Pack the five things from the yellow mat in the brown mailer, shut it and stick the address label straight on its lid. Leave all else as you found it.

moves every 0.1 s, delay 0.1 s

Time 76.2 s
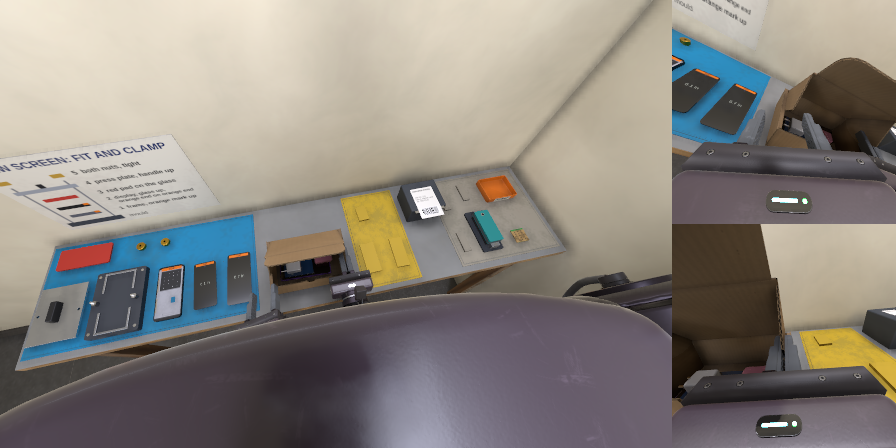C561 R499675323478502598598500522002e564621255 L448667290483534593588463529053e407608195 E489561

L487481500492499483500
L488482503491499483500
L488482506491499484500
L489483509492499484500
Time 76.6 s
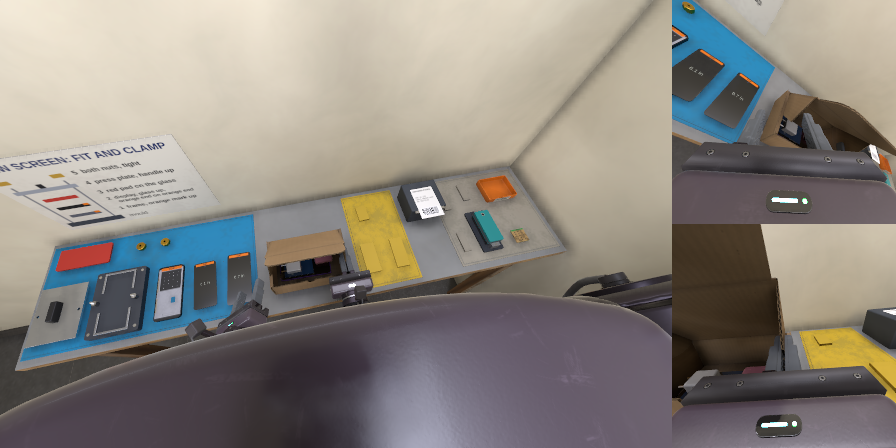C561 R499675323478502598598500522002e564621255 L443659291493549587575445537053e392597194 E489561

L490484510492499484500
L491484511492500484500
L492484513492500484500
L494485515492499483500
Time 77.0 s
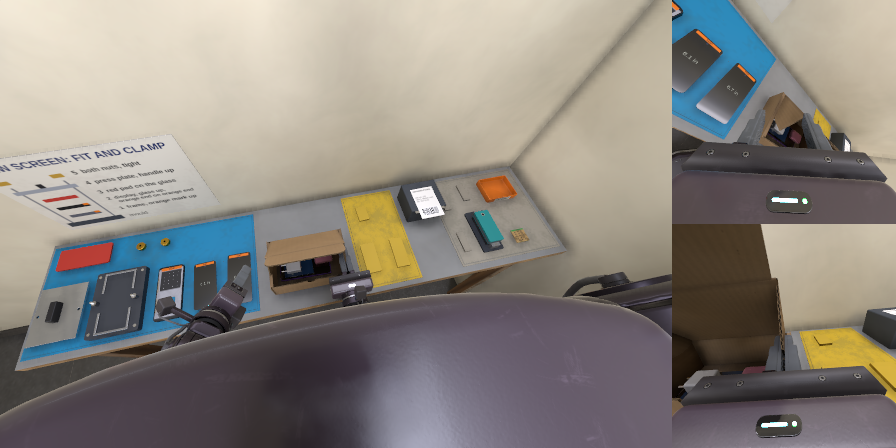C561 R499675323478502598598500522002e564621255 L438652296506560580560434545053e378582200 E489561

L498485516491499483500
L501486517491499484500
L506487517491499484500
L511488516491499483500
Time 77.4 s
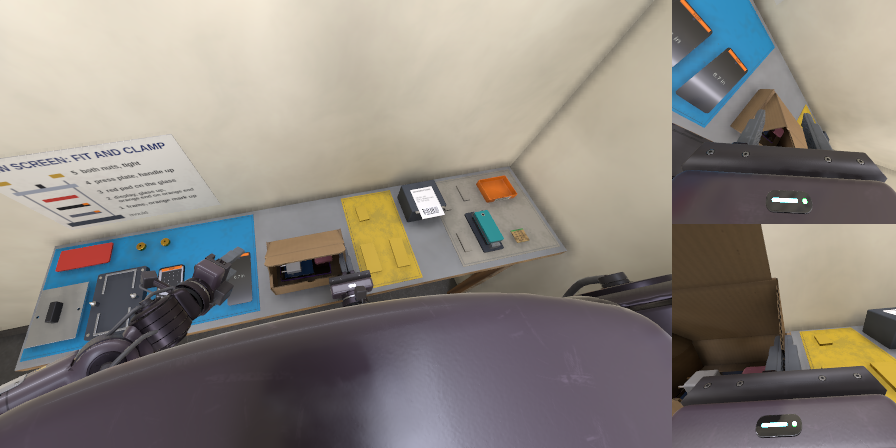C561 R500675323478502598598500522002e565621254 L437646304520566572541427555053e369567208 E489561

L516489514491499483500
L521491512491499483500
L525492510491499484500
L527493508491499484500
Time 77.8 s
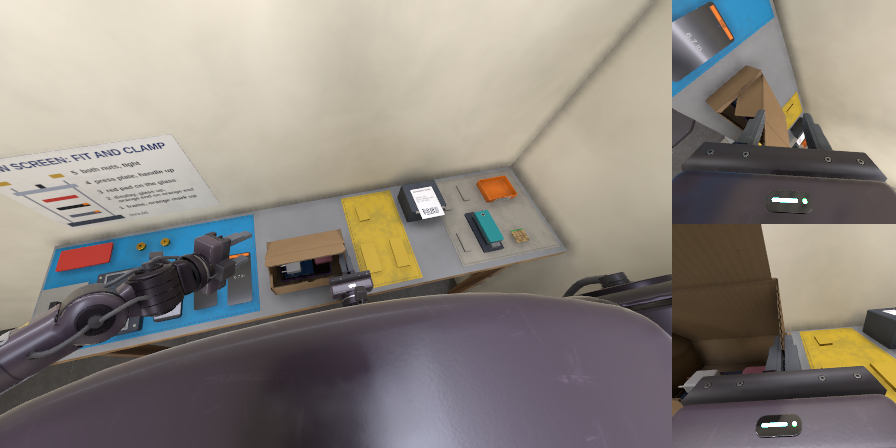C561 R500675323478502598598500522002e565621254 L444641310537568564521427565053e369569212 E489561

L529494506491499483500
L530495505491499483500
L532495503491499484500
L533495502491499484500
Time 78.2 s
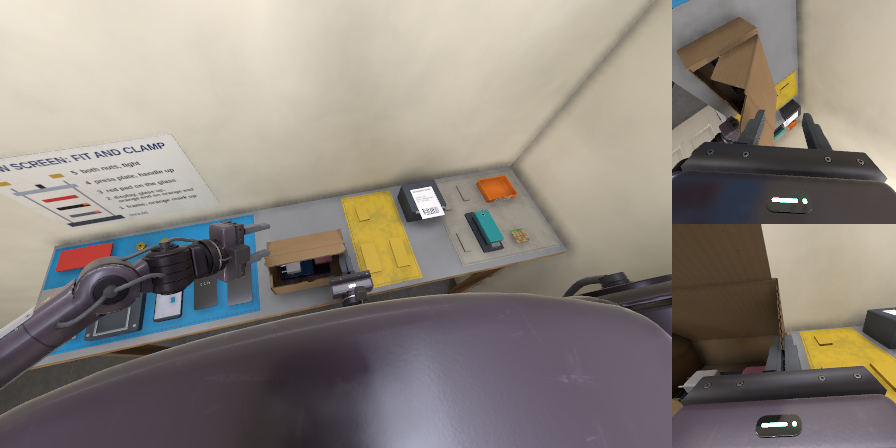C561 R500675323478502598598500522002e565621254 L457639314553564555502434575053e373580216 E489561

L534495501492499484500
L535497499492499485500
L529503496492498489500
L523509491493497494500
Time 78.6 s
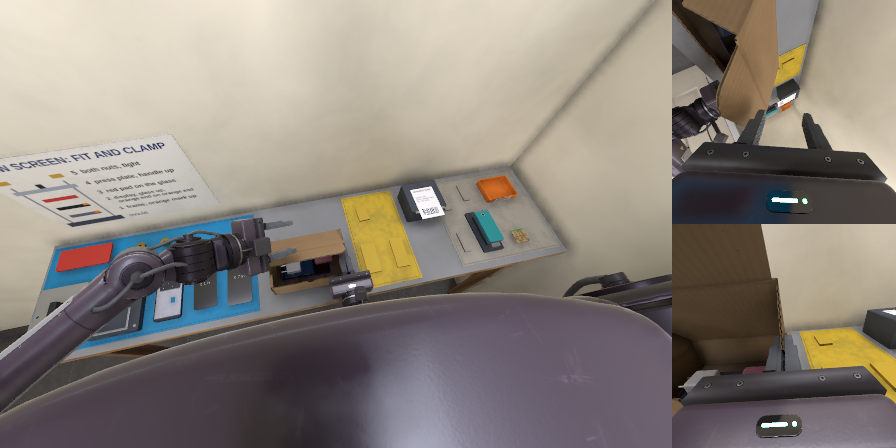C561 R499675323478502598598500522002e565621254 L471638314566557548486446583053e379591221 E489561

L514514487495496501500
L506516487496495508500
L503518489495494511500
L501518493494494511500
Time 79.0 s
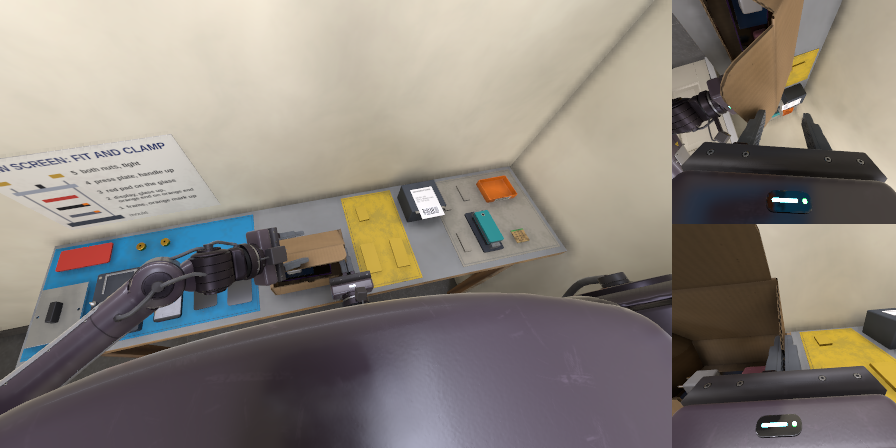C561 R500675323478501598598500522002e564621254 L476644310560563548482452586052e382595220 E489561

R500498500499500500500 L501518496494494511500
L500518498495494511500
R501499500 L500519499495495511500
L500521500494495511500
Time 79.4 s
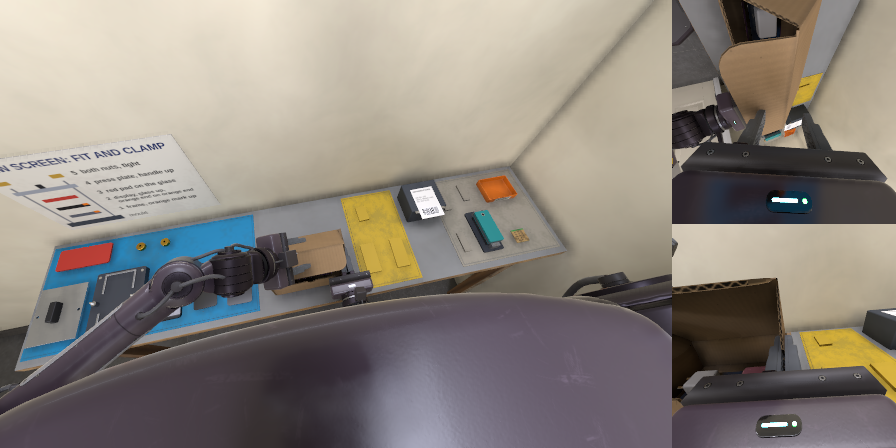C561 R499675323478501598598500522002e564621254 L476650309545576547481456588052e387600223 E489561

L499526503493496509500
L498531507491498505500
L496527511491499502500
L496518511492500500500
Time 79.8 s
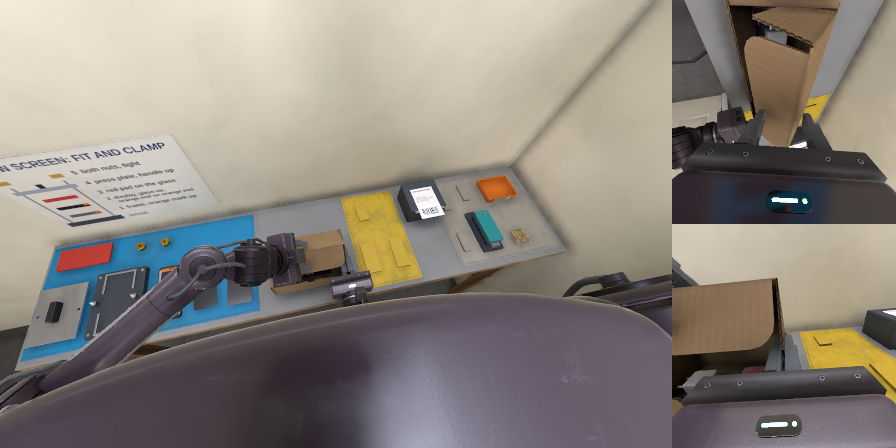C561 R499675323478502598598500522002e564621254 L476661312535585540480465592053e394606230 E489561

L497509507
hold
hold
L499502499499500501497
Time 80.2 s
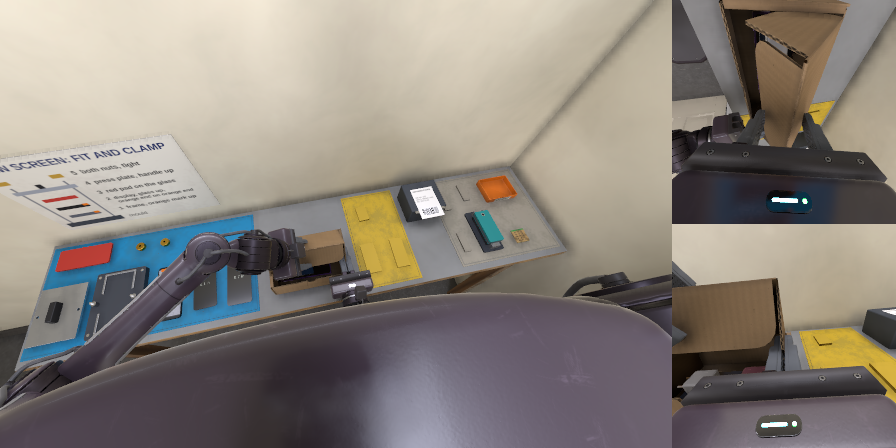C561 R500675323478502598598500522002e564621254 L475664314536586535480470593054e397608234 E489561

L499502500499500500509
L499502500500499500500
hold
hold
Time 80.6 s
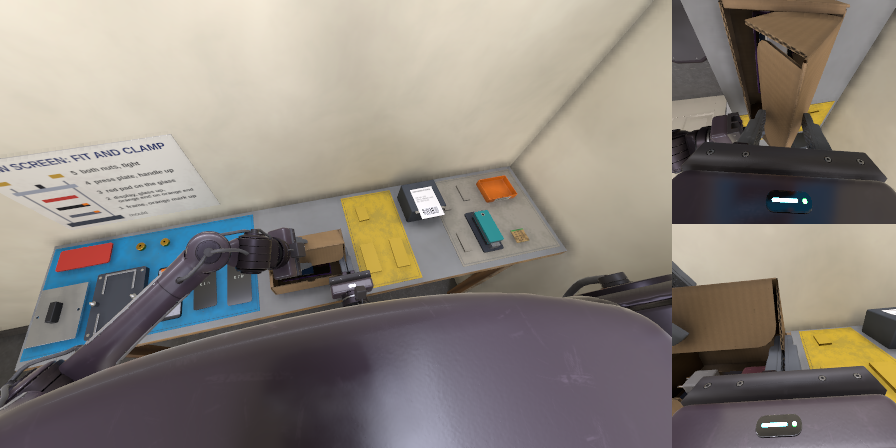C561 R500675323479502598598500522002e564621254 L475664314536586535480470593052e397608234 E489561

R500498499501500500516
hold
hold
hold
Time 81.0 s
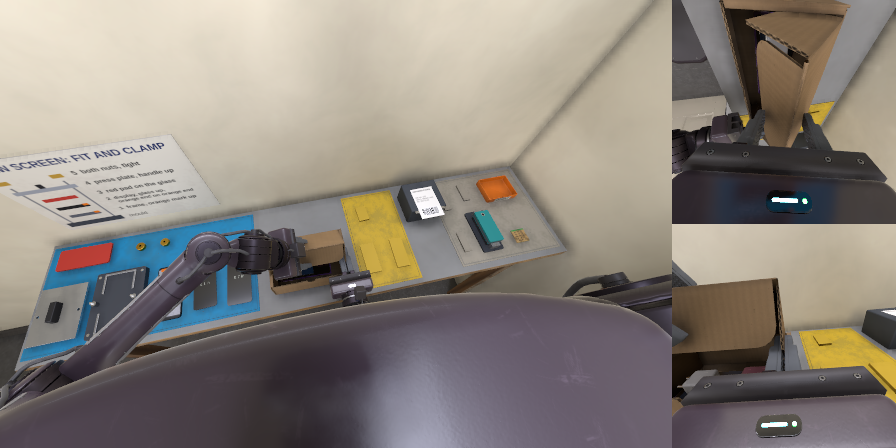C561 R499675323479502598598500521006e564621254 L475664314536587535480471593054e397608234 E489561

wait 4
L500500499
hold
hold
hold
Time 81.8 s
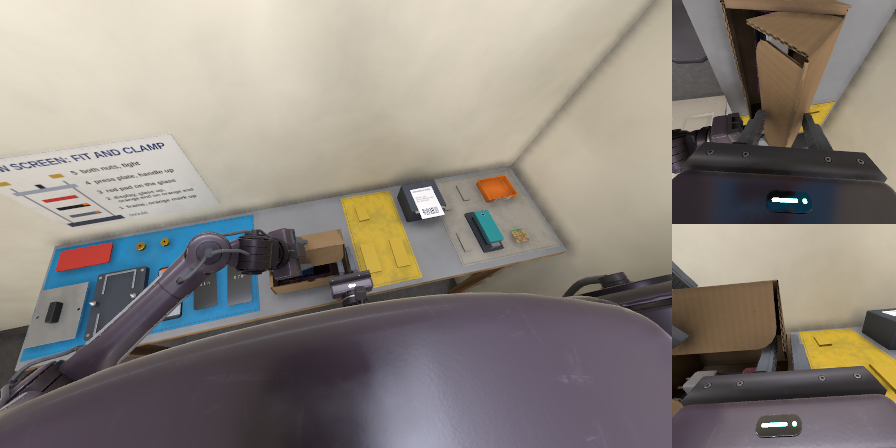C561 R499674323479502598598500522018e564621254 L475664314536587535480471593054e397608234 E489561

L501499499
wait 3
R504499485e504500488 L501499499500500500503
R508500471500500501500e508500476
R517501467499500505500e513497472
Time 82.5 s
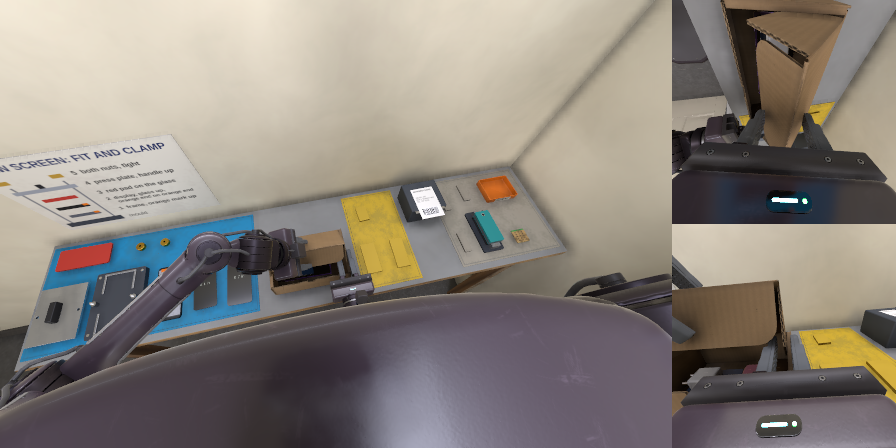C561 R501674319478502598598500522018e565621252 L476664314536587535480471593054e397608234 E489561

R526502473497501509500e518494474 L501500498501500500500
R533504485496501514500e521492477 L503505498505501501500
R536506497495502517500e522491480 L505509496508501502500
R536506503495502517500e521491482 L506511494510501502497
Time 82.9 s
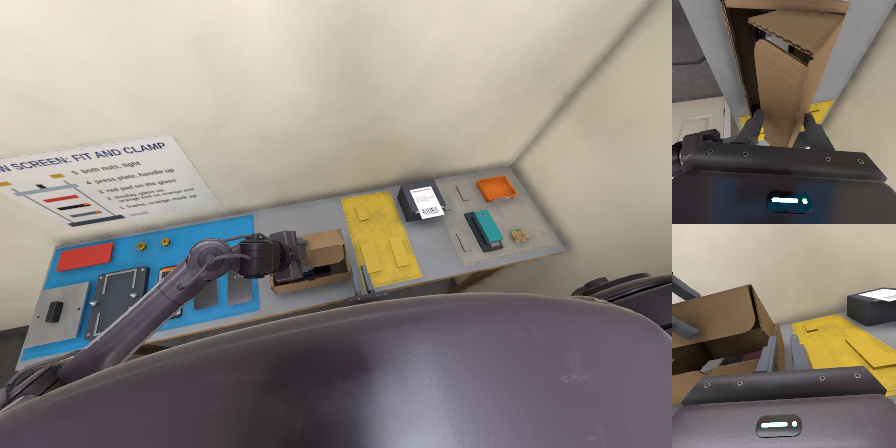C561 R513676310479503598596517520018e573619241 L476665314535585539481466592058e396608233 E489561

R534505504495502517500e518490483 L506512493512501502508
R533504506495502518500e516489484 L505512492512501502500
R531503508495502518500e515490486 L503512492511500502500
R530502510495501518500e515491492 L501513492506500502500
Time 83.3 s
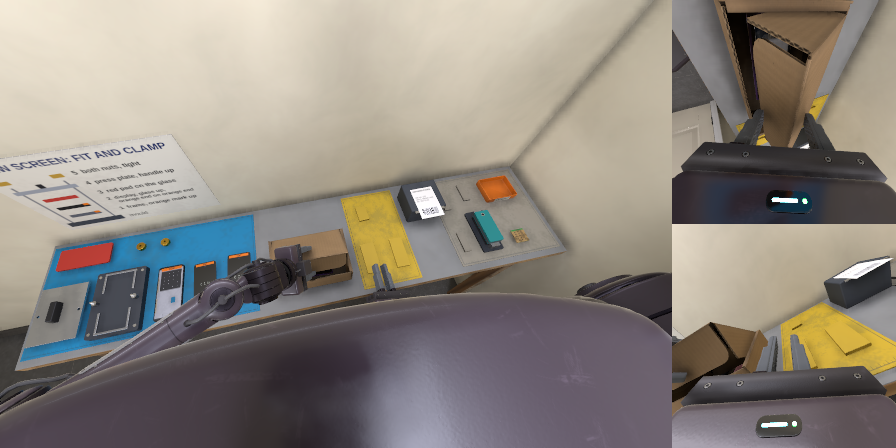C561 R527678313481506598589544514018e581614233 L478670311533578553483450585056e393606227 E489561

R528501512495501518500 L501512492500500501500
R526501515494502517500 L501509494494500499500
R525501517494502517500 L501506495488500497500
R524499517495502518500 L500505496485500497500
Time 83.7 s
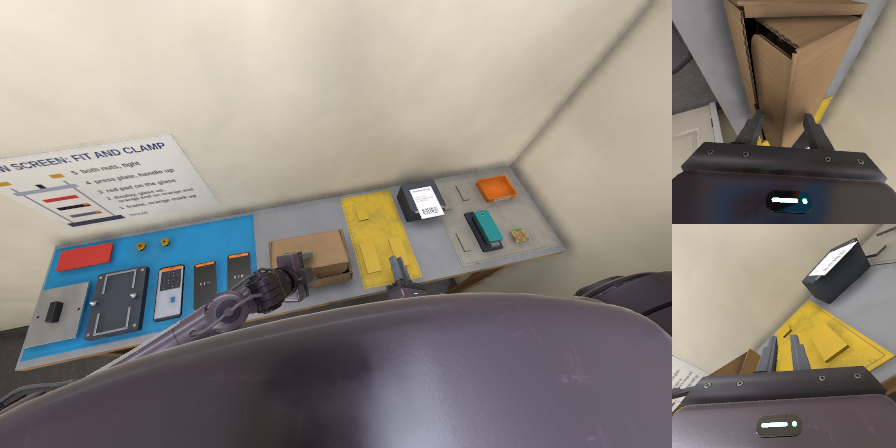C561 R539679320481509598573568508018e588610232 L478674309533580551482452586057e393606225 E489561

R524498518495502518500 L500505496485500498500
R523498519495502517500 L500505496485500498500
R523498519495502517500 L500505496485500498500
R524498518495502518500 L500505496485500497500
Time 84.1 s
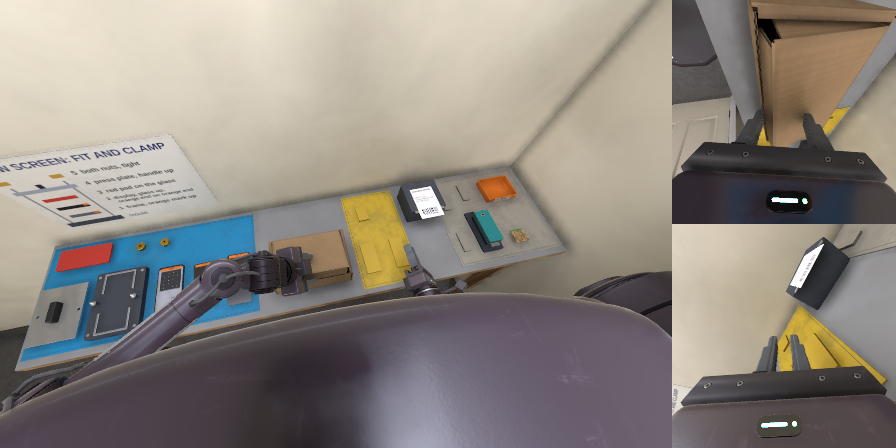C561 R550678328481512597552585500018e593607234 L478675308536587532481473594056e397609229 E489561

R525497518494501518500 L500505497485500497500
R526497518494501517500 L500507497485500498500
R528498518495502517500 L500508498486500498500
R529499517495502517500 L499507498489500498500
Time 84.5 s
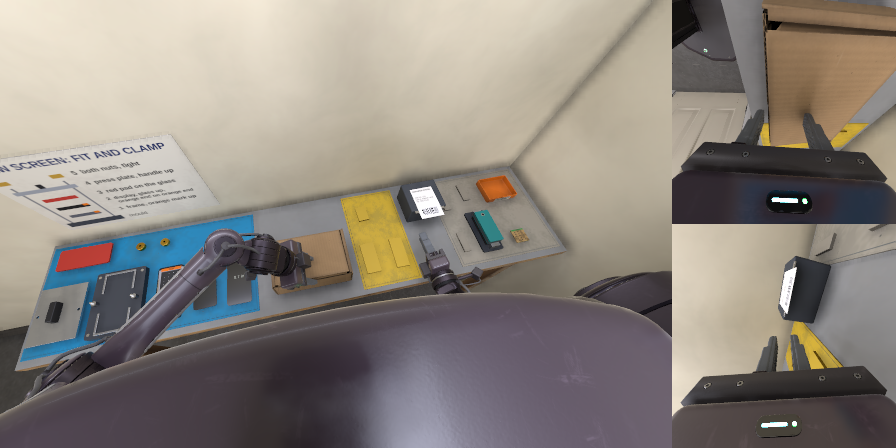C561 R561678337479515597527596491018e598603236 L478678307540591513480495598056e403612237 E489561

R528498517495502516500 L499503498492500498500
R523497513496501512500 L499489498
R517498508498501507500 L497475499499500499500e491492510
R509498503499501503500 L486468501502500494500e476486501
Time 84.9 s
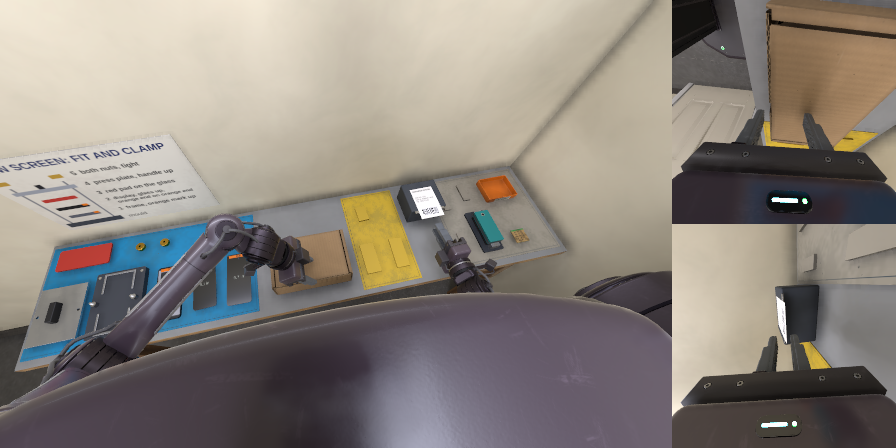C561 R573677344478517596506598484018e602601238 L478675306542590504480505598056e405612242 E489561

R501499500500500501500 L474469501504500489500e469485485
L467475501505500485500
L467482502506500484500
L474488502505500488500
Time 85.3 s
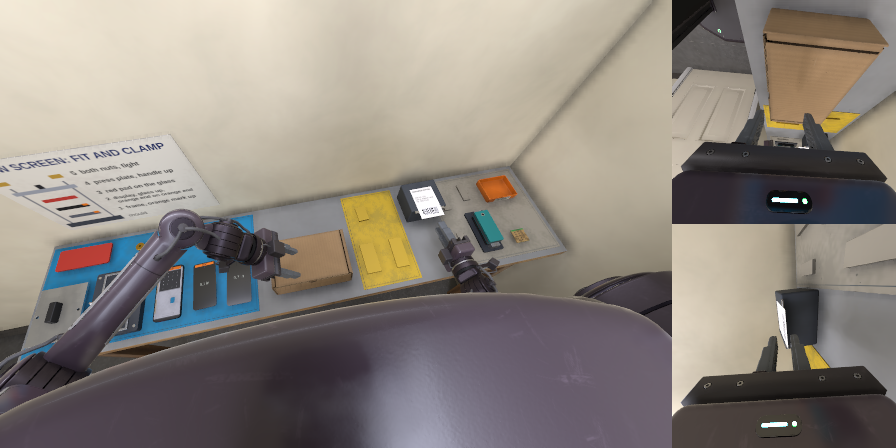C561 R574677344478517596504599483018e602601239 L467663307557581510480502598056e394606237 E489561

L482492501503500492500
L491496500502500496500
hold
hold
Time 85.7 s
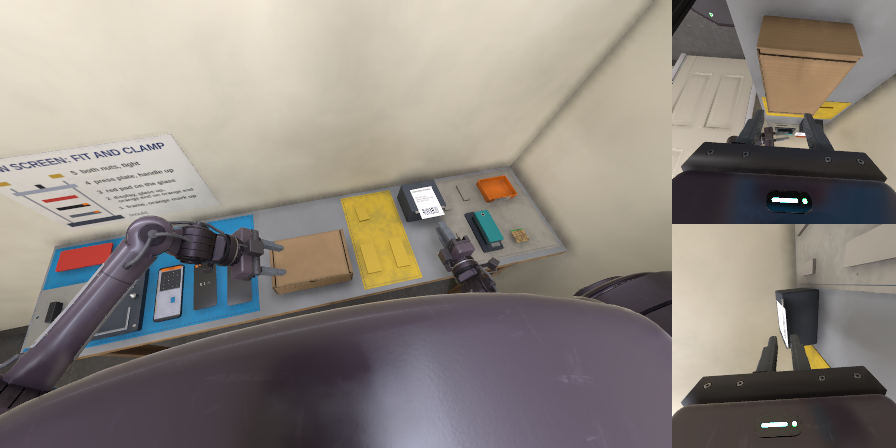C561 R574677345478517596504599483018e602601239 L461660308565574513480499598056e388602230 E489561

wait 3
R499499499
hold
R499499499 L499500499
hold
hold
L500500499
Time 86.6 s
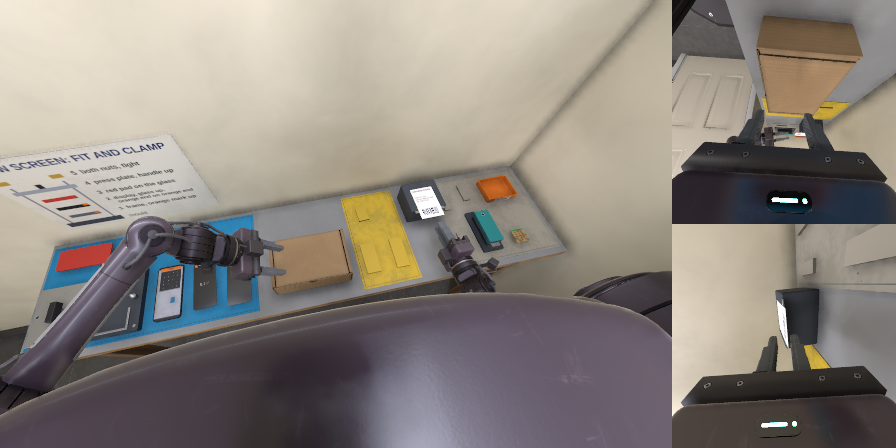C561 R574677344478517596504599483018e602601239 L461661308565575513480499598056e388602230 E489561

R499499504500500500504
R496500512
R495502518
R495503519
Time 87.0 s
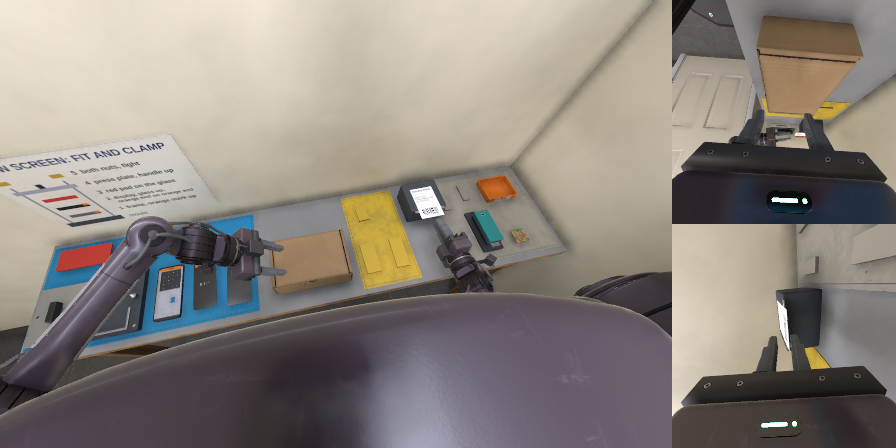C561 R573677348478517596504599483021e601602240 L461661308565575513480499598056e388602230 E489561

R496502517
R496502513
R497501508
hold
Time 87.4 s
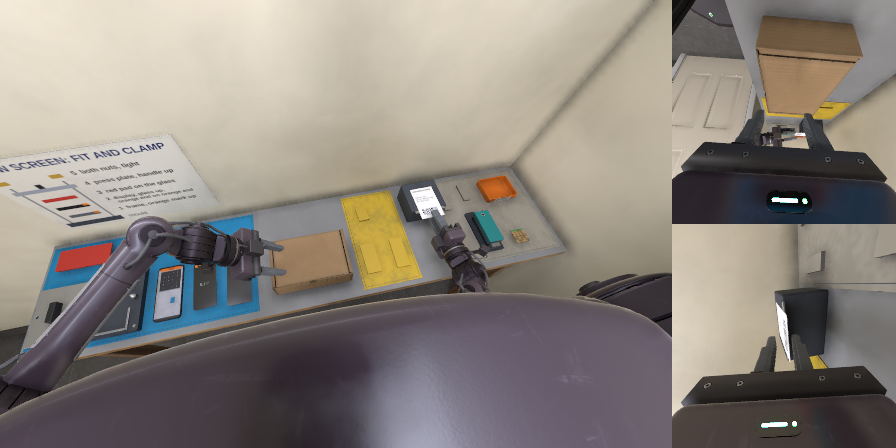C561 R571679355478517596504599483022e598605245 L461661308565575513480499598056e388602230 E489561

hold
R500499499
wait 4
R501499499
hold
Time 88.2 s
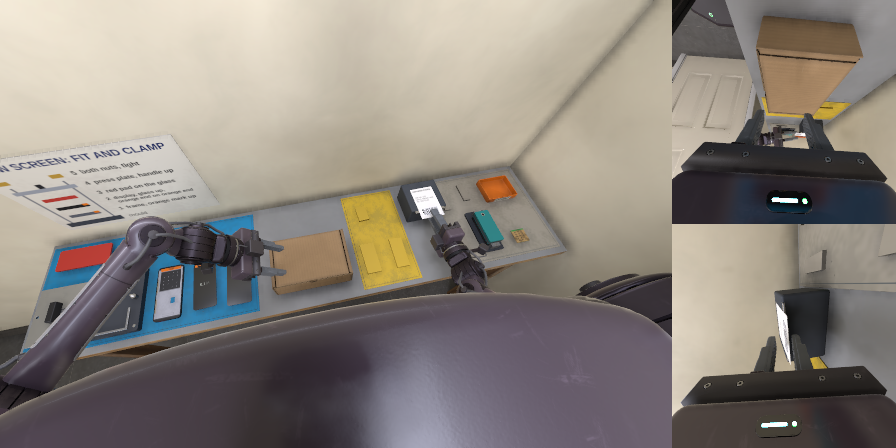C561 R571679356478517596504599483022e598605245 L461661308565575513480499598056e388602230 E489561

R500500499
hold
R499499499500500500478
hold
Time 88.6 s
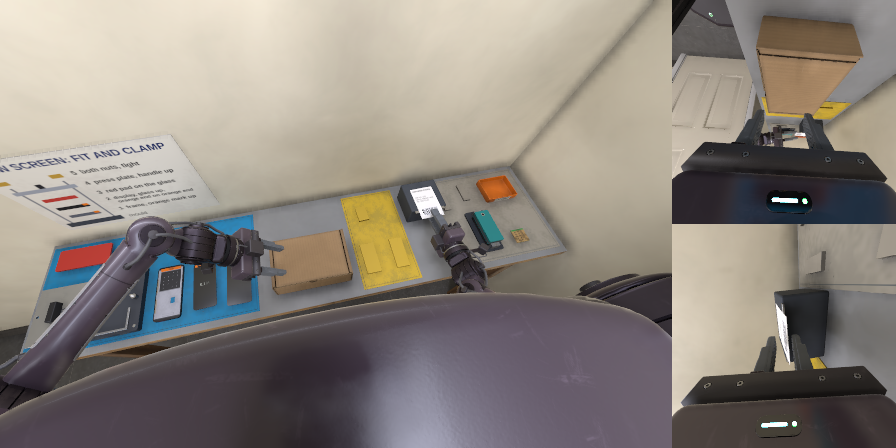C561 R571679356478517596504598483022e598605245 L461661308565575513480499598056e388602230 E489561

hold
hold
hold
hold
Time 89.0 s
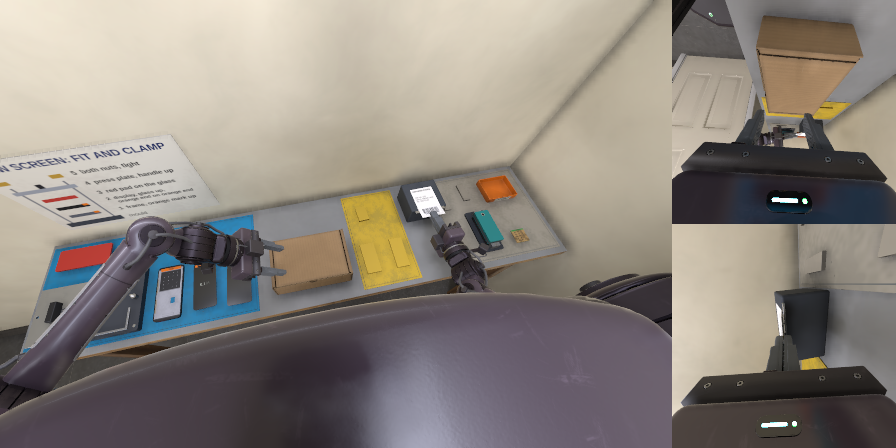C561 R571679356478517596504598483000e598605245 L461661308565575513480499598056e388602230 E489561

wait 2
R499490501 L500499499500500500460
R499480503 L500499499500500500460
R498475504 L500499499500500500460
R495477501 L499500499500500500460
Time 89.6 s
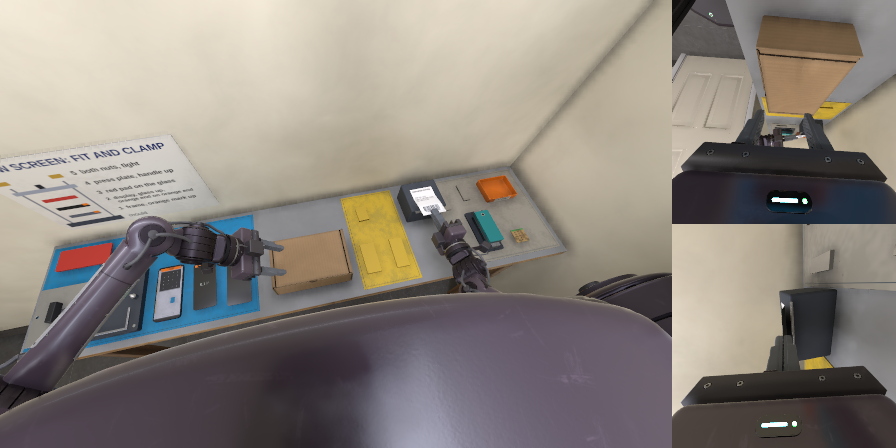C561 R571675357478517596504598483000e601603245 L461661308565575513480500598050e388602230 E489561

R483481493 L499500499500500500470
R469486485
R459491479
R454494476
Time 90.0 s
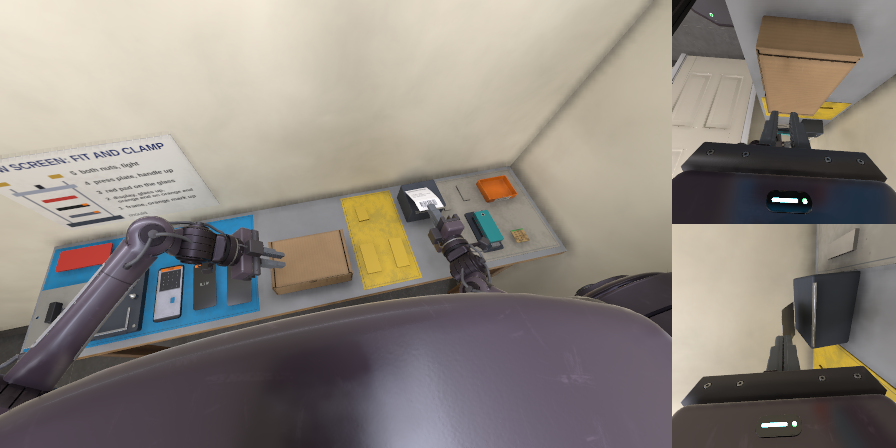C561 R563667354478518596504598483000e604599243 L460661308565575513480500598016e388602230 E489561

R452495476
R453495476e487511493
R454496475 L500499499
R454497476
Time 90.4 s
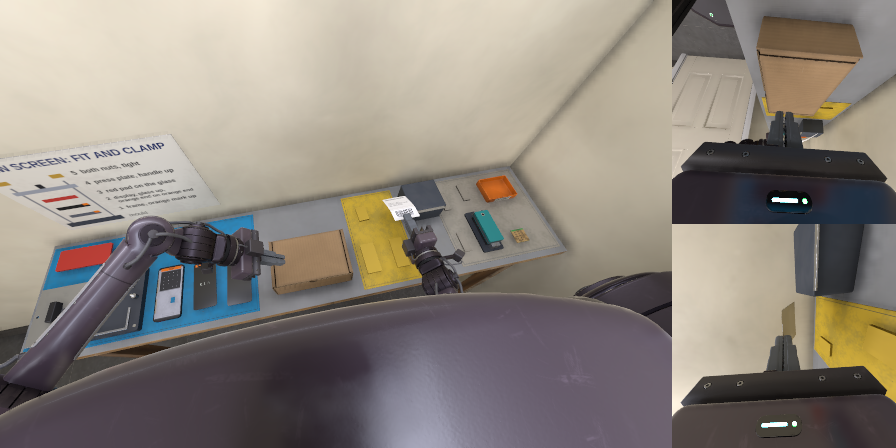C561 R543665344478518596504598483000e600603238 L461661308565575513480500598002e389602231 E489561

R454497475
R454496474
R455497474
R455498474500501500500 L500500500
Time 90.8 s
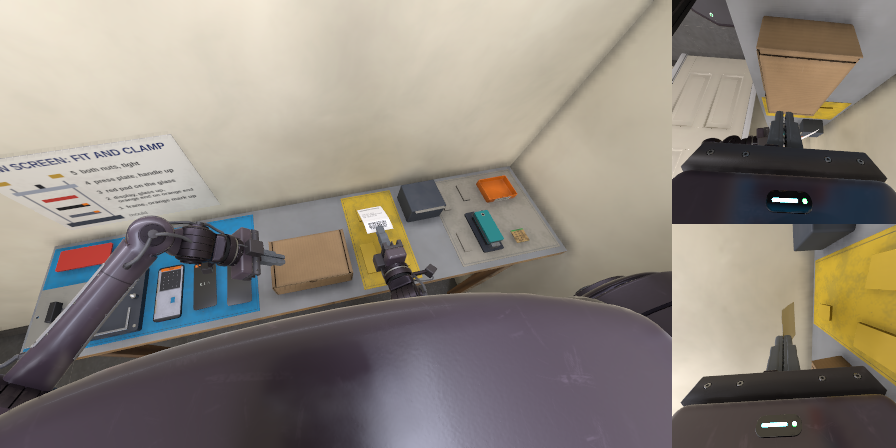C561 R523663333478518596504598483000e590609233 L461661308565575513480500598002e389602230 E489561

R455499474 L499502508
R455501474 L499503516
R455503476 L499504520
R455503476 L498505520
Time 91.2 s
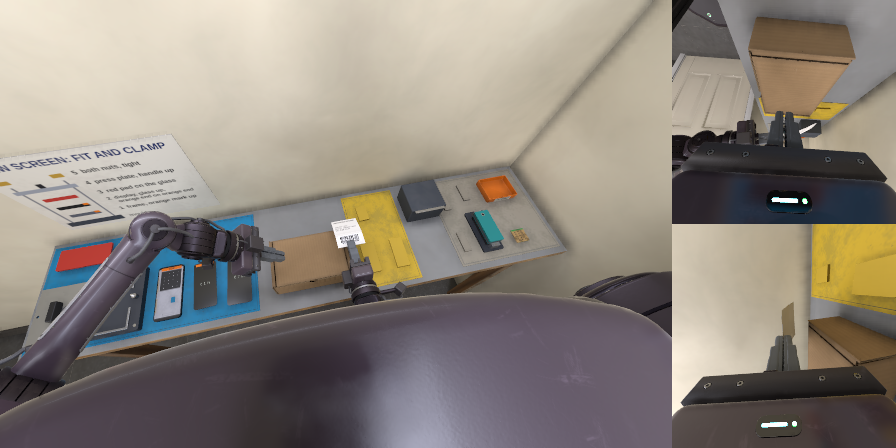C561 R502663322479518596504598483000e577615228 L460661312565575513480500598002e390603234 E489561

R457504477500501500500 L498504520500499500500
R461504479 L498504519
R469502484 L498504517
R479501489 L499503514
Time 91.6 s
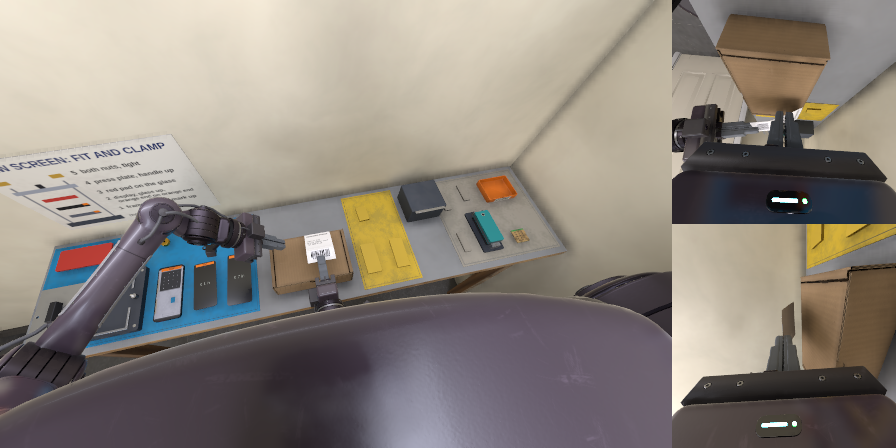C561 R483665311480518596504598483000e560618223 L459664321566574513480500598002e393603242 E489561

R491501494 L501501508
hold
hold
L501499499
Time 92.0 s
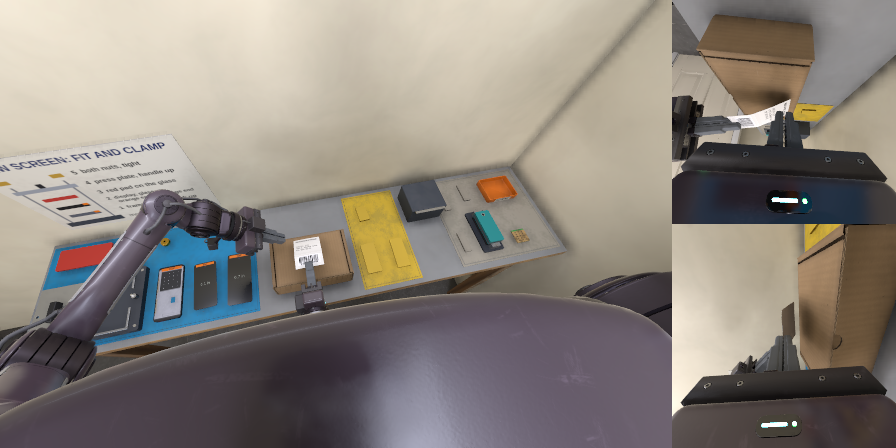C561 R477666308480518596504598483000e554618222 L459665325565574514480500598002e395603245 E489561

hold
hold
L501499500
R502500500 L502499500
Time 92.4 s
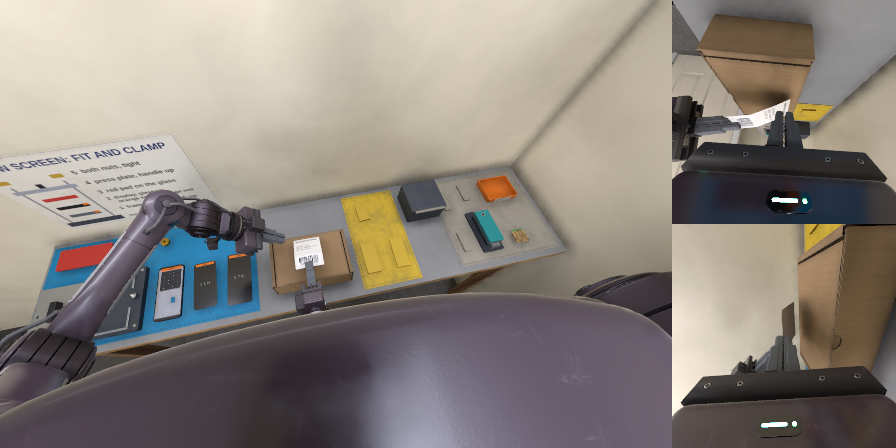C561 R477666308480518596504598483000e554618222 L458665325565574514480500598002e395603245 E489561

L502499500
hold
hold
hold
R502511499 L512505501
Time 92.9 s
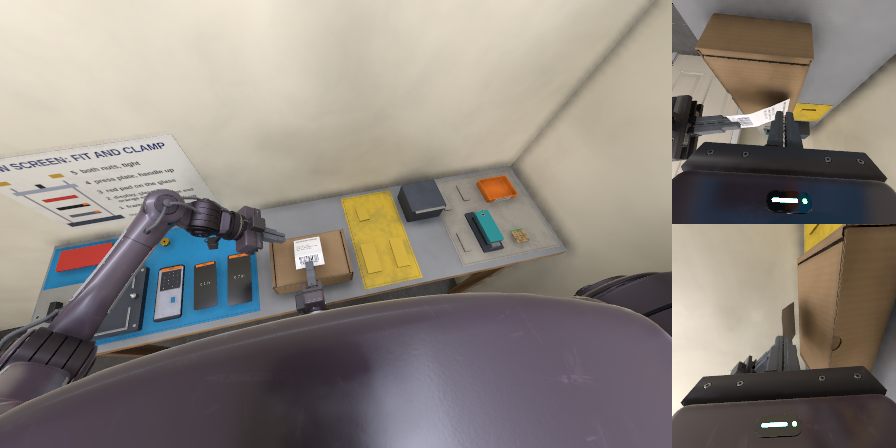C561 R477666309480518596504598483000e554618222 L459665326565574514480500598002e395603246 E489561

R503523500 L524511503
R503523500 L532515505
R502518499 L534517506
R501510499 L525519504
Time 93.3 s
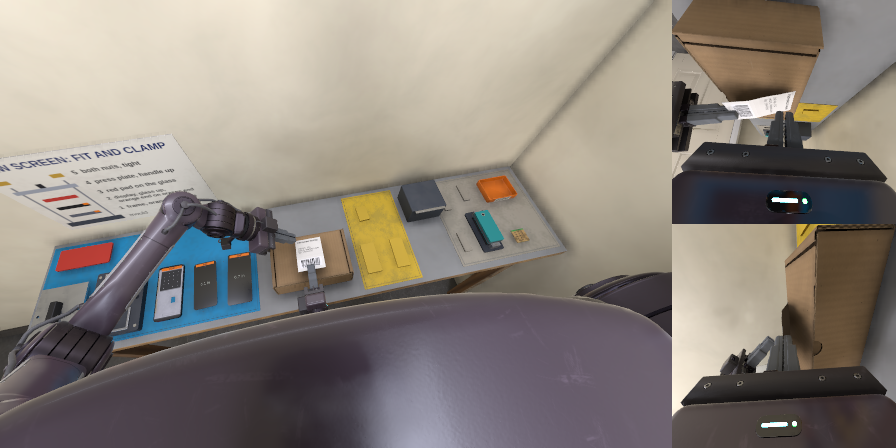C561 R478673309480517596504598483000e551619223 L467669327565574514480500598002e400606249 E489561

L512519501
R500500500 L504515500
R500500501 L501512499
L500506499
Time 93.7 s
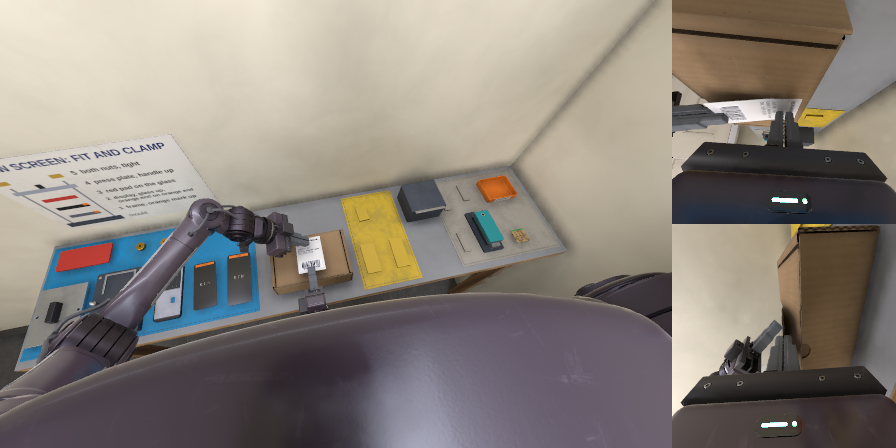C561 R478676309480518596504598483000e549619224 L474678329565574514480500598002e405608251 E489561

hold
hold
R501499501500500500512
hold
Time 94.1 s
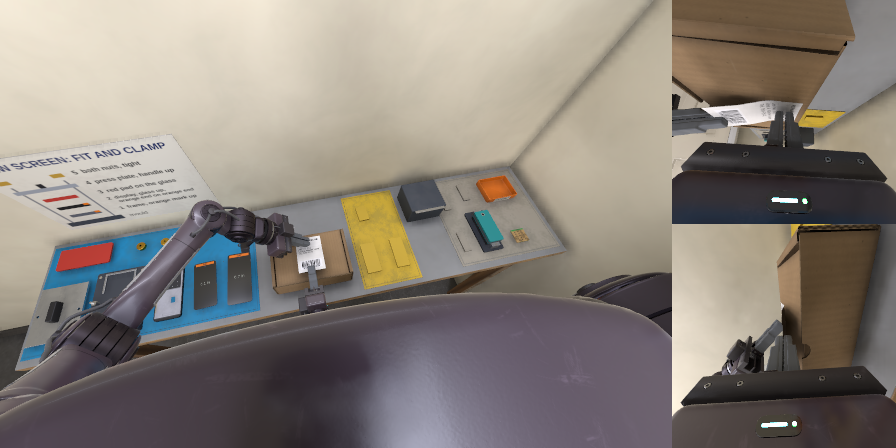C561 R478676310480518596504598483000e549619224 L474678329566574514480500598003e405608252 E489561

hold
hold
R501500500
hold
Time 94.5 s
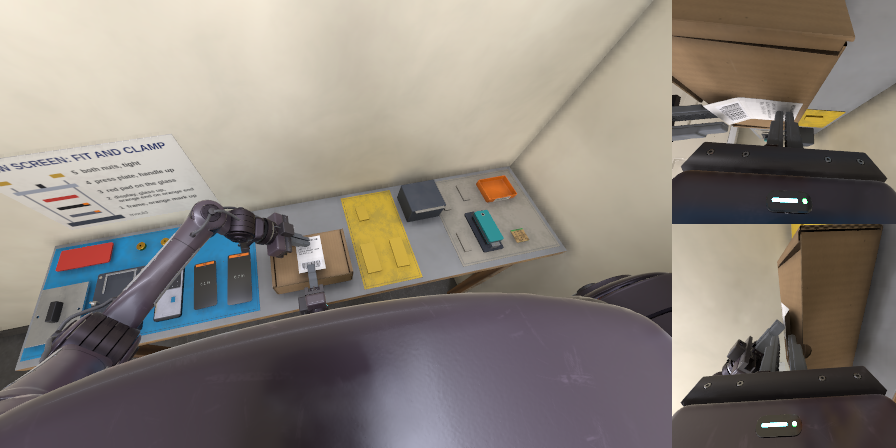C561 R478676310480518596504598483012e549619225 L474678329566574514480500598002e406608252 E489561

hold
hold
R503499488
R506498477
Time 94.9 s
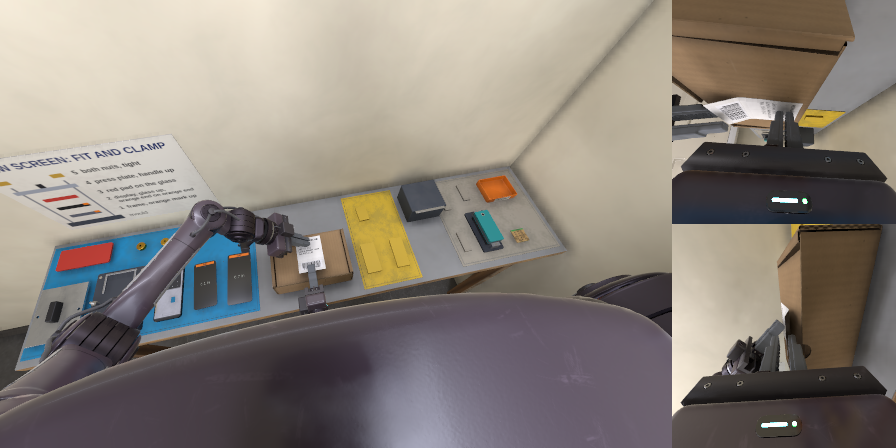C561 R478676310480518596504598483012e549619224 L474678329566574514480500598002e406608252 E489561

R508497470500499499500
R510495473501498497500 L500502499
R514492481502495491500 L500497498
R518489489502492487500 L501491495
